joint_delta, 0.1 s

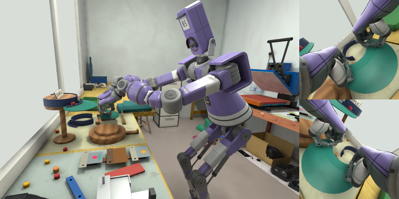R joints 90 32 -50 71 60 -58 -1, 691 -163 60, 7 6 -100, 88 46 9, 0, tips 18 37 106, 19 54 108, 6 44 68, -10 41 60. L joints 94 7 -62 68 30 -67 42, 676 -51 60, 9 -4 -100, -97 21 -9, 0, tips 18 -38 106, 19 -55 107, 7 -45 64, -10 -42 58. Torso joints 368. Base. Camera 623 850 379, -22 -95 -24, -97 22 4

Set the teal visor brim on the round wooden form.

R490495481591430477620500t500501500i500498499m500500501r500500501 L484590501615527482497500t500498499i500501500m500500502r500501501 T501 B500500500
